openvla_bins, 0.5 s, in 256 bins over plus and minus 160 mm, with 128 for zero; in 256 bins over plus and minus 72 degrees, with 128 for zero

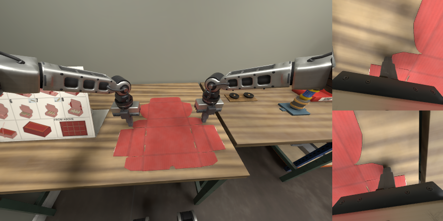R 192 47 564, 2 74 67, 100 -6 4, 0. L -175 65 545, -3 75 66, 100 -2 7, 0. Base. Head -6 42. Camera 427, 0 -74 -67

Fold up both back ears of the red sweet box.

116 106 107 128 128 128 0 141 105 108 128 128 128 0 128 128 128 128 128
